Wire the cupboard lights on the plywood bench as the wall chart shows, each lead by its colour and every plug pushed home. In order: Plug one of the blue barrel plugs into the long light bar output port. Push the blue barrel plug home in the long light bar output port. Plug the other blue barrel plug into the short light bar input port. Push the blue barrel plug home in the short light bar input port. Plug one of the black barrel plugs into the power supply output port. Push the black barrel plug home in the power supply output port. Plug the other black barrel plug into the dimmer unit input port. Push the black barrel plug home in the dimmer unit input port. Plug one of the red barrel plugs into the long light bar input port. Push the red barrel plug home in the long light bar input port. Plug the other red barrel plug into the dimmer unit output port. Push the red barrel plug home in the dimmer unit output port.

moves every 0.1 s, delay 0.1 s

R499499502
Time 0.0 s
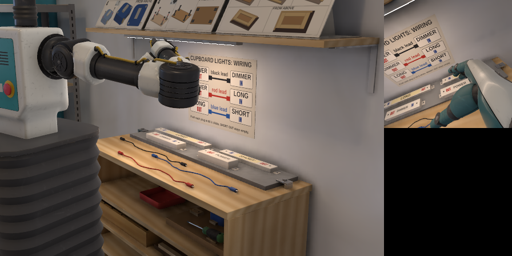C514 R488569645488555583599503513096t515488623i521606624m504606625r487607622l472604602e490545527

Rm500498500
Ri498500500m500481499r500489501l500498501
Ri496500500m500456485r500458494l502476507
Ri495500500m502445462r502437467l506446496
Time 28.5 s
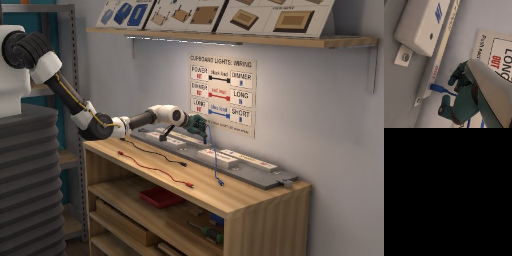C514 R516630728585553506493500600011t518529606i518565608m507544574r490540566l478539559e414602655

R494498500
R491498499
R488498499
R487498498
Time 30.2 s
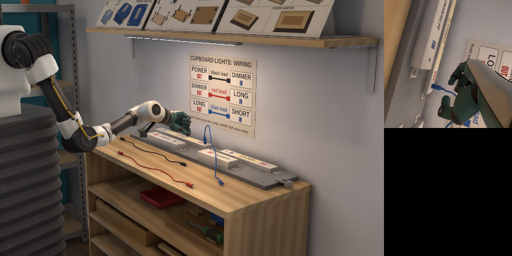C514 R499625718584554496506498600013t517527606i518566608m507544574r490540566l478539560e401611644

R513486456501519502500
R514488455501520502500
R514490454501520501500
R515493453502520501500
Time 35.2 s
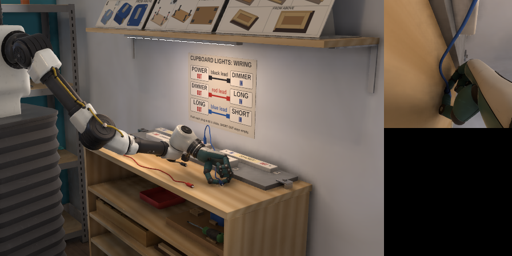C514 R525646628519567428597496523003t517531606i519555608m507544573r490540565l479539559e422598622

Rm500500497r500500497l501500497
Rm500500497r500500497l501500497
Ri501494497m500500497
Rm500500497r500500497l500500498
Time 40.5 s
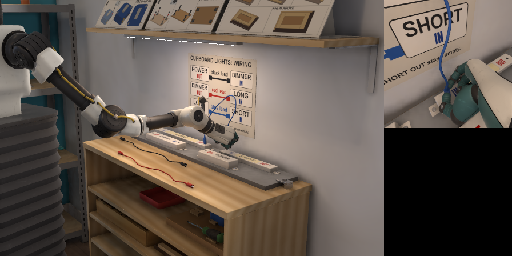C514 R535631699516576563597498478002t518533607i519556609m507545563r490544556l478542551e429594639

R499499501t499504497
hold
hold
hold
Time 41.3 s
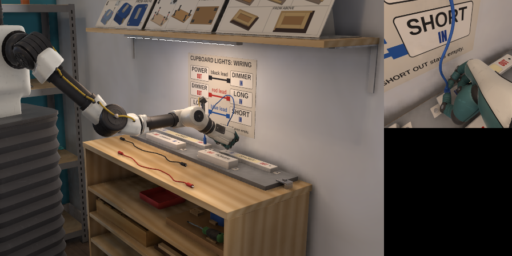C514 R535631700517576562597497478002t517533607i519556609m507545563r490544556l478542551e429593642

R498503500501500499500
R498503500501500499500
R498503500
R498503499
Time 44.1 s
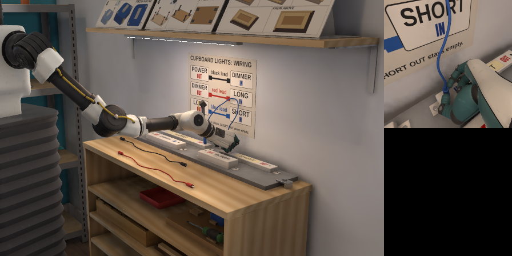C514 R535634700516575564597498478008t519529607i519560609m507545563r490544556l478542551e428594642

R497488496501500501500t499501500m499499508r500498504l501497505
R498492497501500501500i499500500m499500506r500498505l501498505
Rm500500504r500498503l500500503
Rm500500503r500498503l500500502
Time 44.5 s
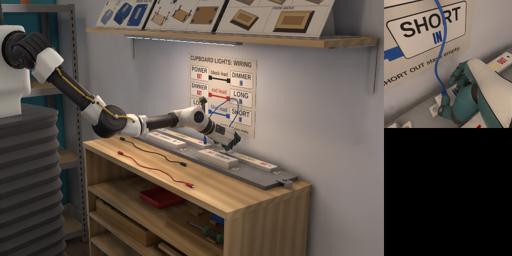C514 R535631699515574565597499478011t518528607i518566608m506543572r490541563l479540557e429593639

Rr500500502l500500502
Rr500500502
R499498503t500505500i501495500l500499501
R500498508
R500498509i500495500
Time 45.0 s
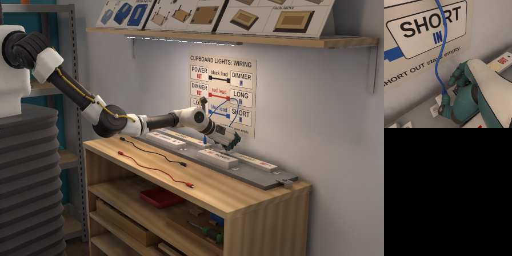C514 R535631700515574565597500478007t518531607i518563608m506543574r490540566l479539559e429593640

R499497506i500495500
Ri500495500
Rt500497500i501495500
R498498499i501495500
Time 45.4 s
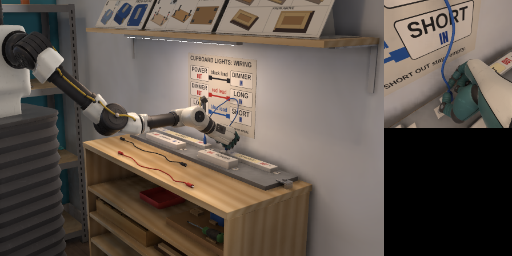C514 R535631702515574565597500478001t518534607i518557608m506543574r490540566l478539559e429593642

R498499499i501495500
R498501499t500502499i500499499
R498503499t500506498i500497497m500500498r500501498l500501499
R498506499t500508497i500496496m500500497r500500497l501500497
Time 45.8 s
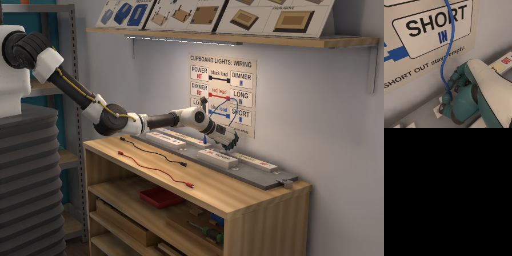C514 R535632701515574565597499478001t518532606i519553608m506543574r490540566l478539559e429593642

R498509499m500500497l501501497
R498513498i501495498m500500497r500500497
R498517498t499505499m500500497r500500497l501501498
R498518498m500500497l500500498
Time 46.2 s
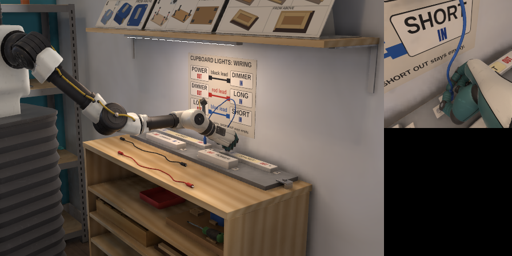C514 R536633701516573566597498478000t519535605i520551604m506543570r490540562l479540556e429592643

R497519498m500500497r500500497l500500498
R497514499
R496506498m500500497r500501497l500501498
R497500498
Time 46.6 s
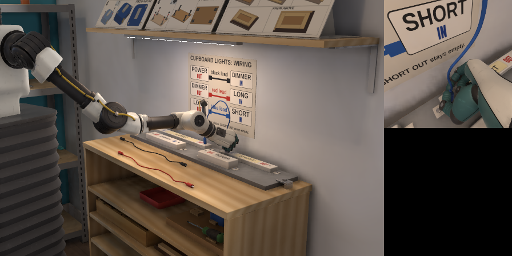C514 R536634702516573566597498478000t520536605i520550604m506544567r490540559l479540554e430592644

R497494499m500500497l500501498
R497492499t499505498i500497500m500501498r500501498l500501498
R497492500500500500500t499506497i500496499
R498494499t500506497i501495498m500501499r499501499
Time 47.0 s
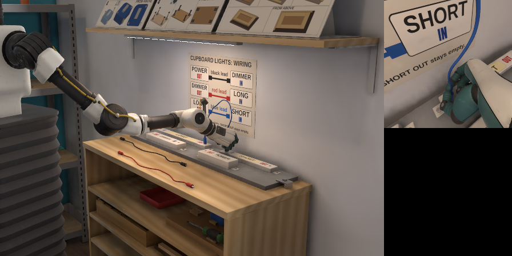C514 R535633701515574565597500477000t518536606i519551606m506544563r490541557l478541551e429593643

Rr499502499
Rt500506498i501495498
Rt500506498
Rt500505498
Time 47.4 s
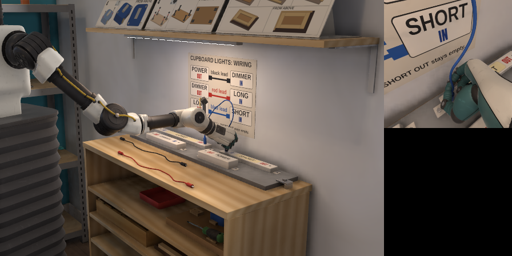C514 R535632702515574565597500478000t518539605i520549606m506545563r490543556l478542551e429593643

Rt500501499i500502499m500499503r500498502l501499502
R498497498t500494501i499511501m500499506r500498506l501499503
Rt499490501i498516501m500498509r500497507l500499505
Rt499490501i498515501m500499508r500499508l500499504
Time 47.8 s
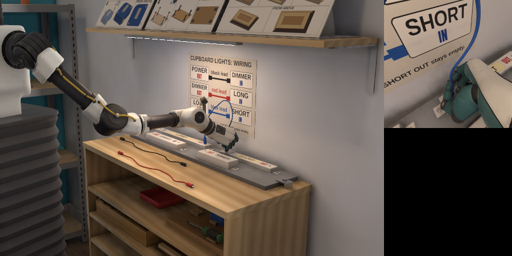C514 R535632701515574565597500478000t518536606i520555607m506544567r490541559l479541553e429593642

Ri498507500m500500506
Rt500498500i499502500r500500502l500500502
Rr500500501l500500502
hold
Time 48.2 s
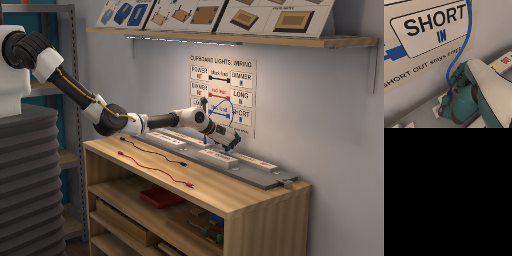C514 R535632701515574565597500478011t517528607i517565608m506543574r490540565l478540557e429593642

R498498499
R498498497l501500501
R497498493
R497498490
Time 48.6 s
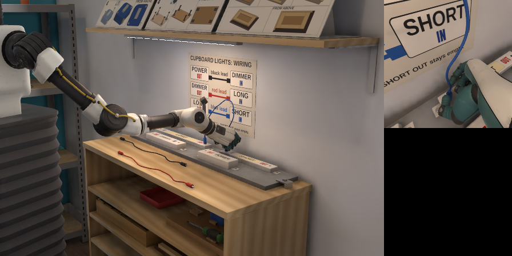C514 R535632700515574565597500478011t517529607i517565608m506543574r490540566l478540559e429593642

R496498488l500499501
R496498489
R496498491
R497497494
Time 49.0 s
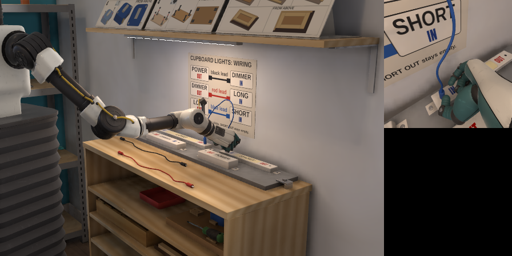C514 R534632696515574565597500478011t517529607i517565608m506543574r490540566l478539560e428594637

R498497497
R498498499
hold
hold
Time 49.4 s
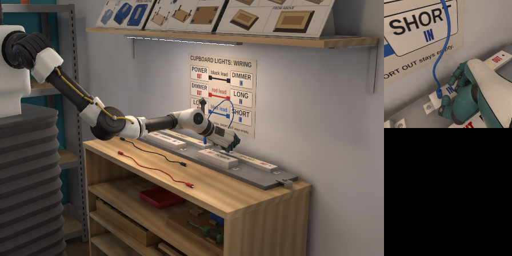C514 R534632695515574565597500478011t517529607i517565608m506543574r490540566l478539560e428594635

R496497489t500499500i500501500
R493494477498499499500
R487487468493497498500
R483480469489495497500
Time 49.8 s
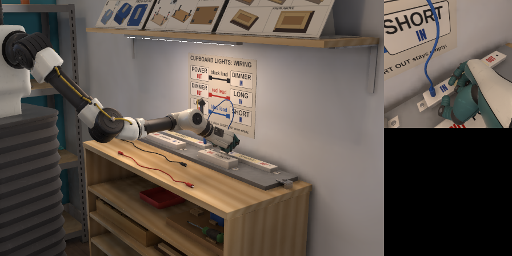C514 R532631689515576564598499478012t517528607i517566608m506543574r490540566l478539560e428594629

R481478478485494497500
R482479489483493496500
R484481497482492496500
R484484501482492496500
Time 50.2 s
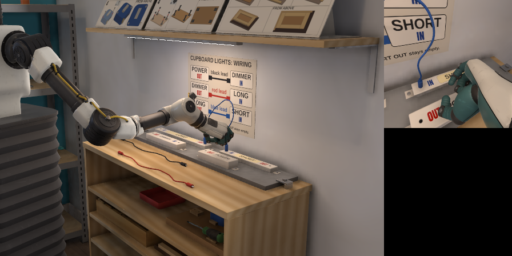C514 R525624681515587548599490488012t517528607i517566608m506543575r490540566l478539560e427592615

R484486501482492496500
R484489501482492496500
R484491501482492496500
R483492502482493496500
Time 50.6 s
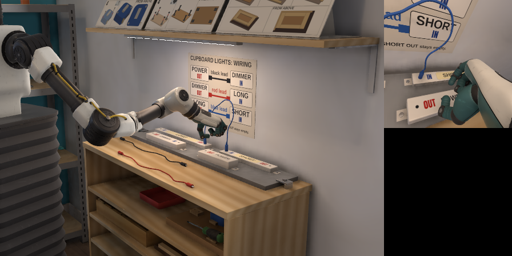C514 R519619680516595526599483502012t517528607i517566608m506543575r490540566l478539560e427592614

R482494502483493496500
R482495502482492495500
R482498502482492495500
R483499502483493496500
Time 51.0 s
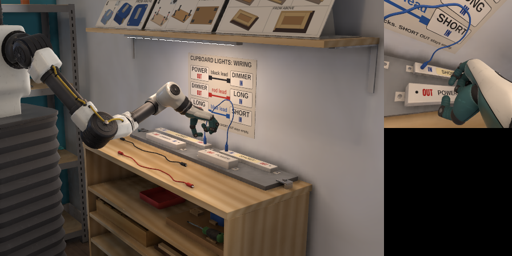C514 R513618680520598504596480517012t517528607i517566608m506543575r490540566l478539560e424596618

R482500502482493496500
R482502502482493496500
R482504502482492496500
R483505501482492496500
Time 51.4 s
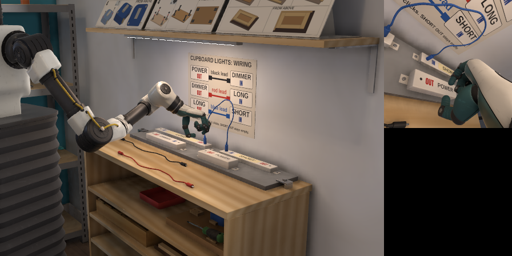C514 R506619679526595482593481531012t517528607i517566608m506543575r490540566l478539560e419601625

R483507501482493495500
R483509501482493495500
R483510501483493496500
R484512501483492496500
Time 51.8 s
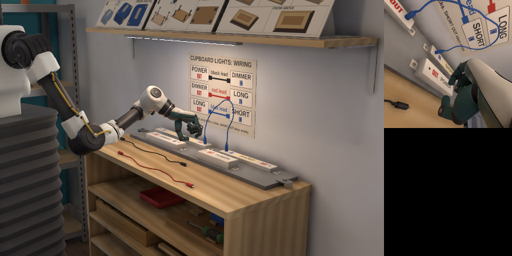C514 R500622679535586462588485546012t517528607i517566608m506543575r490540566l478539560e411607631

R484515501482492496500
R484517500482493496500
R487517500485494496500
R490517501489495497500
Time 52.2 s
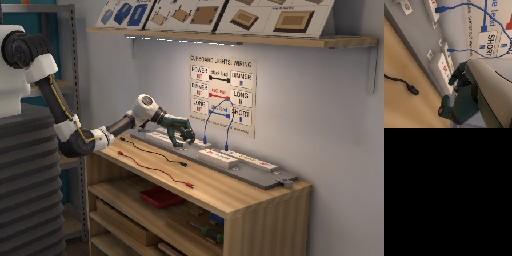C514 R494628679543573447582493557012t517528607i517566608m506543575r490540566l478539560e402611635

R493516500493497498500
R496513500
R498507500499499499500
hold
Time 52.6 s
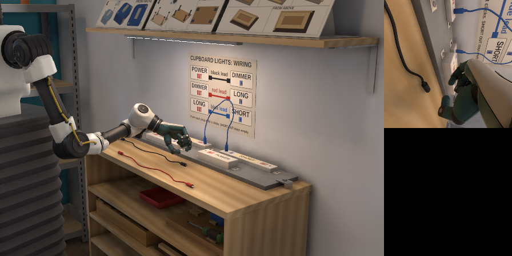C514 R492634679547567442580496560012t517528607i517566608m506543575r490540566l478539560e397613636

R499499500500500500500
hold
hold
R499507502500499500500
R499515502500498500500
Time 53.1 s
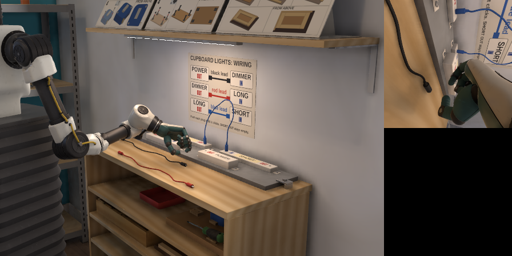C514 R492635679547567442579496561012t517528607i517566608m506543575r490540566l478539560e396613635

R498521502
R499520501500499500500
R499517501
R499513500
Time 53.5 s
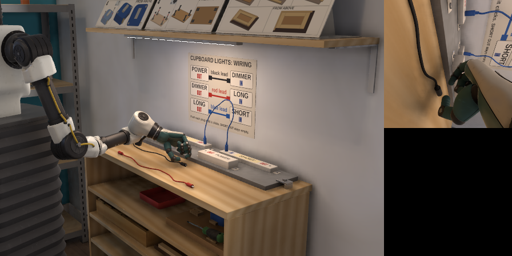C514 R492642679548567443578497562012t517528607i517566608m506543575r490540566l478539560e395614636

R499508500
R499506500
hold
hold
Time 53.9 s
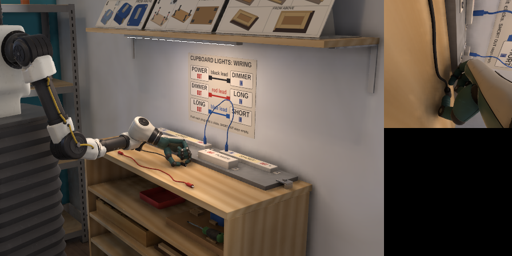C514 R493646679548567443578496562012t517528606i517566608m506543575r490540566l478539560e394614636

hold
Rt501504500i500495500
hold
Ri501495500
R499501500t501503500i500495500
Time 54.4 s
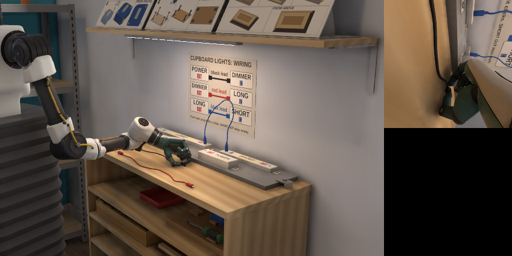C514 R493647679548567444578496563008t516530606i518564608m506543574r490540566l478539560e394614636

Ri501495500
Rt501498501i501495500
Rt501496501i501495500
Ri501495500
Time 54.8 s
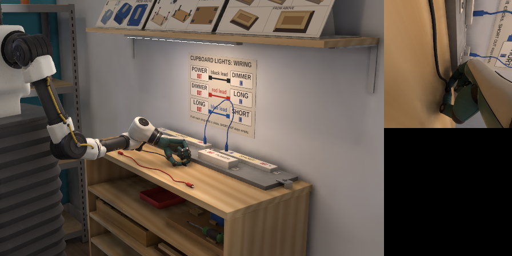C514 R493646679549567444578496563004t517533606i518560608m506543574r490540566l478539560e394614636

Ri500495500
Ri500494500
Rt500499500
Rt500501500i500498499
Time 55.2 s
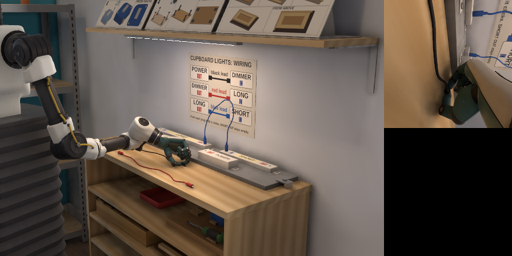C514 R493646680549567444578496563005t517530606i518556609m506543574r490540566l478539560e394614636

Rt501505498i501497497m500500498r500501498l501500498
Rt501506498i501496497m500500497r500500497
Rm500500497l501500497
Ri501494498m500500497r500500497
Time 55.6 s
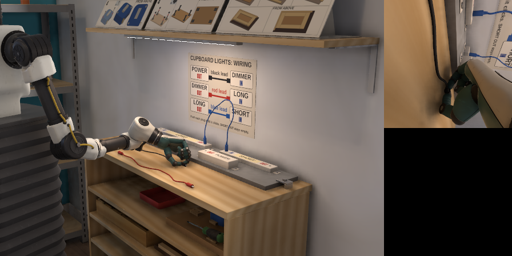C514 R493646679549567444578496562002t517532606i519556608m507543573r490540564l479539558e394614636

Rm500500497r500500497l501500497
Rm500500497r500500497
hold
Rm500500497r500501497l500500498
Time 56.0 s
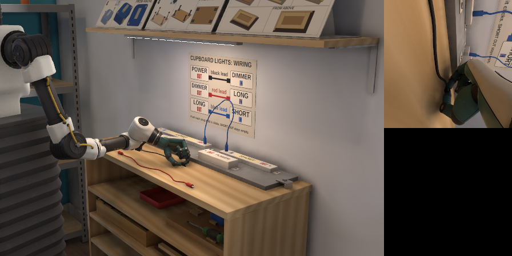C514 R492646679549567444578496563002t517533606i519556609m507543569r490540561l479539555e394614636

hold
R499504500
R499506500m500500497r500501498l500501498
R499507500
R499508499
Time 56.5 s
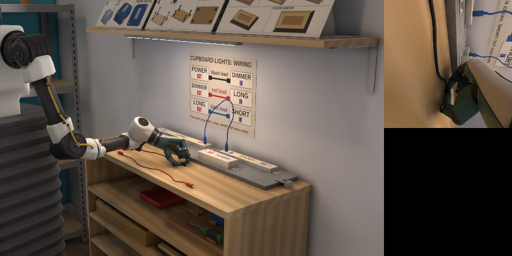C514 R492646679549567444578496563002t517533606i519556609m507543565r490541558l479540552e394614636

Rm500501499r499501499l500501499
hold
hold
R499499499502501502500t501506497i502490495r500501500l500501501
R499491497506503503500t502511494i503485491m500500501
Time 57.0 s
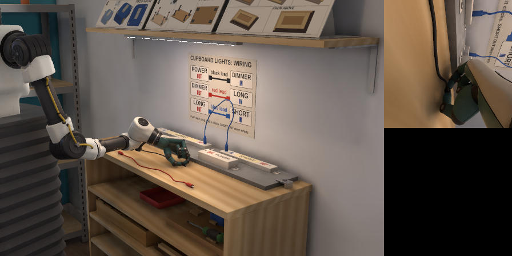C514 R492646679549567444578495563002t517533606i518557608m507544563r490542556l478541551e394614636

R500483495511505503500t502513493i504483489
R501478494515507503500t501509495i503487492m500501499l500500499
R500481494517508504500t500505497i502491495r500501499
R500484493517508505500t499505496
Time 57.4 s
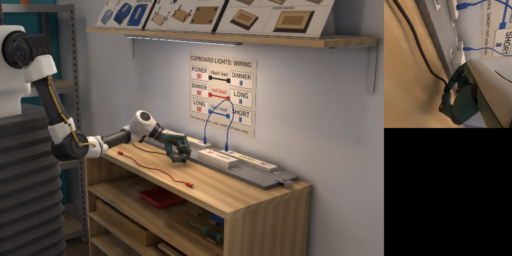C514 R493641678542578453583489555002t519533607i518556609m507545563r490543557l478542551e396613631

R500487493517508505500
R501488493518508504500
R500490492518508504500
R500490492518508505500
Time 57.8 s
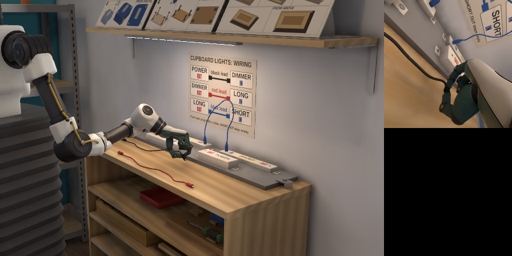C514 R493637675532590470589482542002t518533607i520556609m507545563r490543556l478542551e401611623

R500490492518508505500
R500491493517507505500
R500491492517507505500
R500491492518508505500
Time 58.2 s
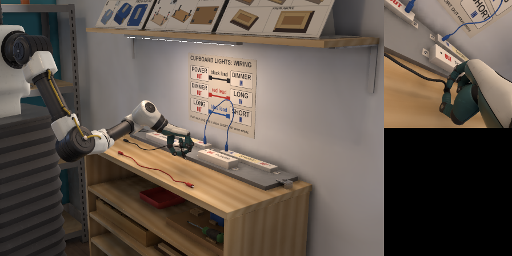C514 R493634673524597490594480528002t518533607i520556609m507545563r490543556l478542551e406605611

R500492492518508504500
R500492492518508504500
R501492492518508505500
R501492493518508505500
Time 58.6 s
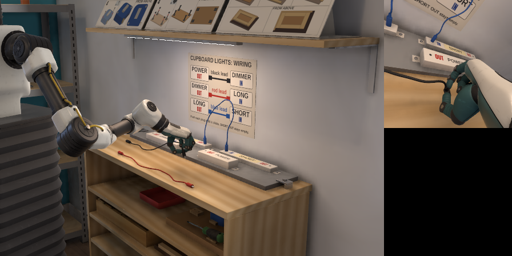C514 R493632670518597513597480512002t518533607i520556609m507545563r490543556l478542551e412596597

R502492493517508505500
R502492495518507504500
R504491497518507504500
R505492499518508505500
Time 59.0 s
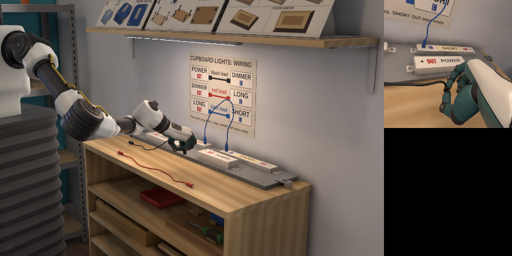C514 R494629668515592535599485497002t518533607i520556609m507545563r490543556l478542551e419579584

R510491505518508505500
R514492511518508505500
R521493520515507504500
R526495527513506503500
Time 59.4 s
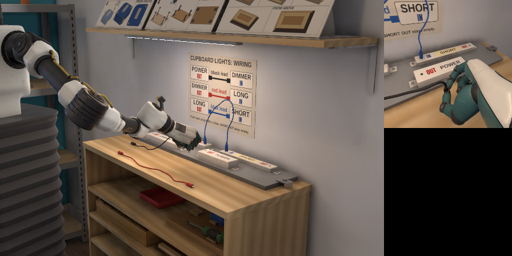C514 R498625671514582555598494484002t518533607i520556609m507545563r490543556l478542551e423571582

R526498530510504502500t501505497i500490494
R523501528507503502500t501507496i500489493
R518504523t501508495i501487492
R513505516502501500500t501511493i503487491
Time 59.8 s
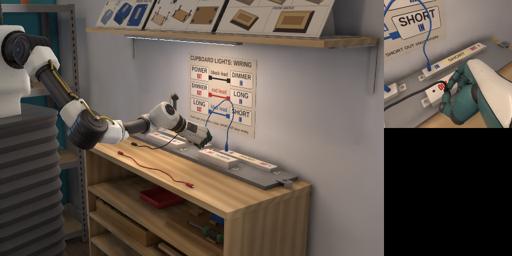C514 R509625682514575565598500478002t519533607i518556609m507545563r490543556l478542551e420590597

R507504509t500512492i503485490
Rt500508495i501489493
R500499501t500505496i501492495
hold
